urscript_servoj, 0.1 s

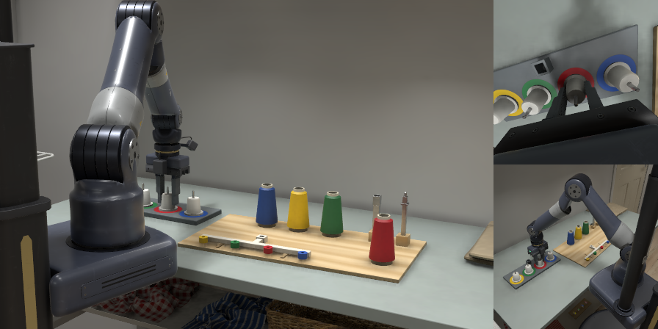R joints -35 53 79 0 49 22, 473 287 42, -1 0 -100, 22 -97 0, 35. Torso joints 462. Camera -758 -1106 544, 73 65 -21, 67 -74 0
servoj([-0.6062, 0.9205, 1.3755, 0.0027, 0.8506, 0.3803])
rq_move(174)
set_torso([0.462])

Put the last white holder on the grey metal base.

servoj([-0.6070, 0.9217, 1.3753, 0.0021, 0.8506, 0.3815])
rq_move(111)
